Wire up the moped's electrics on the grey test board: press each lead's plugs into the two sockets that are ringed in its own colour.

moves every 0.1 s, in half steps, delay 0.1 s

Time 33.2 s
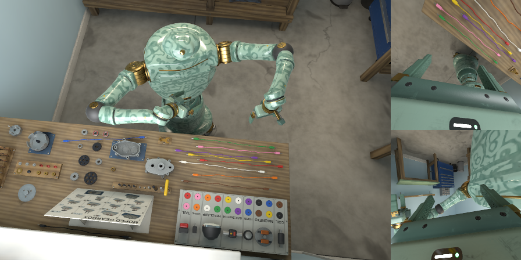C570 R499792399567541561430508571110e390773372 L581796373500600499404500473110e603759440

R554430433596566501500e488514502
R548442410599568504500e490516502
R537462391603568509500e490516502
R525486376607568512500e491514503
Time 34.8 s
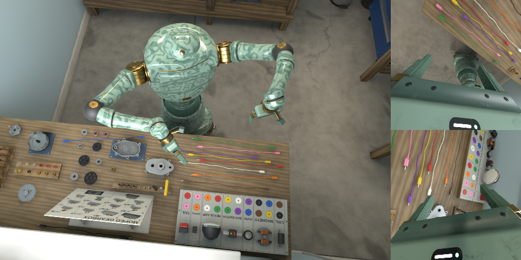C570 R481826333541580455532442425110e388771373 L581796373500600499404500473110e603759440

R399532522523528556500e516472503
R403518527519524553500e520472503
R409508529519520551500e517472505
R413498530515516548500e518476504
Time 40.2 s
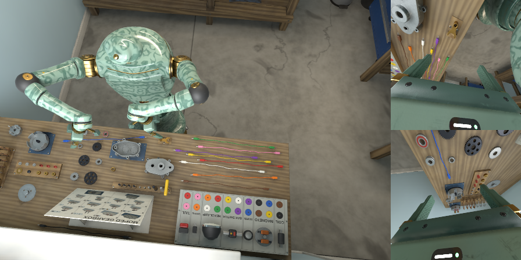C570 R338823363446584497505500400110e307758405 L448822372538593503493500600110e494754383

B498472479
B499481485
B500490492
hold
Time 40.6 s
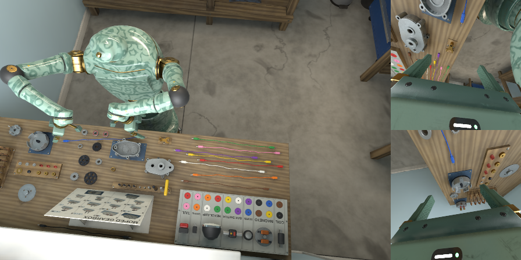C570 R321823369446584500499500400110e295758411 L432822372538593500499500600110e481754380

hold
hold
hold
hold
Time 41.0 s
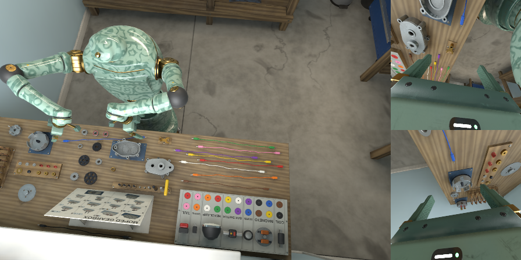C570 R322822369446584501499500400110e295758411 L432822372537593500499500600110e481754380

hold
hold
R500532500500498500460 L484534502500498500460
R499566498500496500460 L467568502500498500460
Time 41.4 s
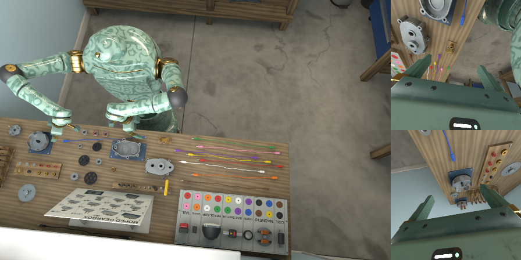C570 R321823369446584500499500400105e295759410 L432823372537593500499500600109e480755379

R499584496500496500460 L460586500500498500460
R501582497500496500460 L460584500500498500460
R502580499500494500500 L460582502
R502580499500494500500 L460582502499496503500
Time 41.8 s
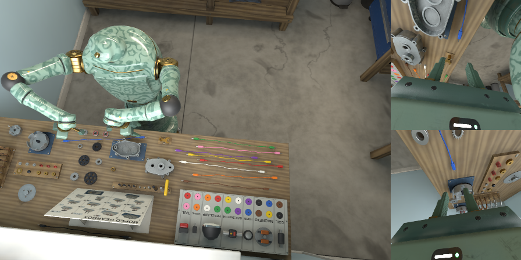C570 R321840368445584499502500400030e294770404 L424840372538592501497500600029e469766372

R499578498500494500500 L462580501
R501570497 L467572502
R502544499 L477546502
R501520502497498499500 L488522502500498500500
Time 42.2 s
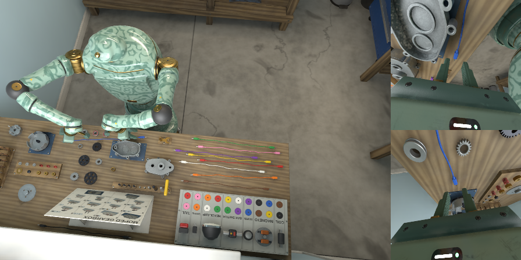C570 R321854367445584498505501400030e294778401 L417855372538593502496500600030e463775368

R501506502 L496506501
hold
hold
hold
